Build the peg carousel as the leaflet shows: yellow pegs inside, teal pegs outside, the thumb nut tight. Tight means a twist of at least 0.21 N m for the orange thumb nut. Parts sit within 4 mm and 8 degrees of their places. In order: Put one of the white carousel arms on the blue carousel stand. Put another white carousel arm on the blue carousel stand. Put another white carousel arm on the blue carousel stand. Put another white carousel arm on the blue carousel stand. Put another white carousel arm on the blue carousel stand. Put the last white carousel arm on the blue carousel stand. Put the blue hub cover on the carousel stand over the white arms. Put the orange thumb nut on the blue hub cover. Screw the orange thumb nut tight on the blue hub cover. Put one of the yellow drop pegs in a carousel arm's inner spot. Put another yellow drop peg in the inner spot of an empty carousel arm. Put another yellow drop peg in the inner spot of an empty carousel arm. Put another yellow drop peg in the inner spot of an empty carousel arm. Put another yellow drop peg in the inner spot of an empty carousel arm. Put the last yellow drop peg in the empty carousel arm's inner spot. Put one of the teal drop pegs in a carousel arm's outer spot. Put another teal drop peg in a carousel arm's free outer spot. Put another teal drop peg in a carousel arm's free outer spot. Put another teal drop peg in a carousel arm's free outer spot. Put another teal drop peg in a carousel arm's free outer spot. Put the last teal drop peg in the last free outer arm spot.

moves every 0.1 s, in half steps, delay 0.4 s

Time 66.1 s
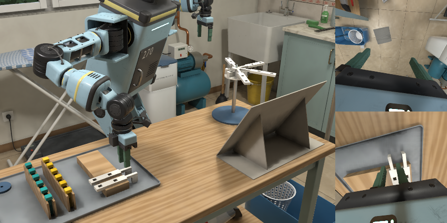C525 R463678520500600500558500418028e398596553 L552636790499600500458500591110e483594821

hold
R500508500
R501518502
R501526502
R500528500
R500524500
R500516500499500498472
R500508500
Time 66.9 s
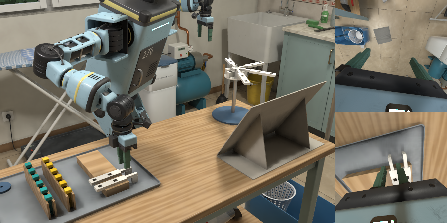C525 R463682521500600500558500418028e399596552 L552636790499600500458499591110e483594821

R500504500500500500500
R500502500
hold
hold
R500476500
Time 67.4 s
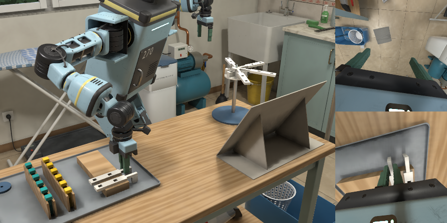C525 R463685520501600500558500418009e400596552 L552636790499600500458500591110e483594821

R501446502
R508416510500504500500
R518402525500508500500e481504511
R537404548500512500500
R555414567500514500500
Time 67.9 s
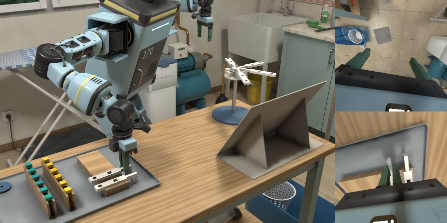C525 R463678521500600500557500418009e398595553 L552636790499600500458499591110e483594821

R566428582503516501500
R573436588503518501500
R576442591502520499500
R574446592502522499500
R575446594502522499500
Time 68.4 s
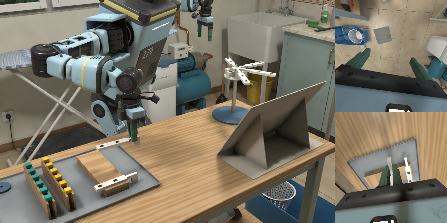C525 R476654537500600500547500412009e398595553 L552636790499600500458499591110e483594821

R575446594502522499500
R574446592502524499500
R574446592502526499500e611472478
R575446594502526499500e617460487
R575444594500526500500
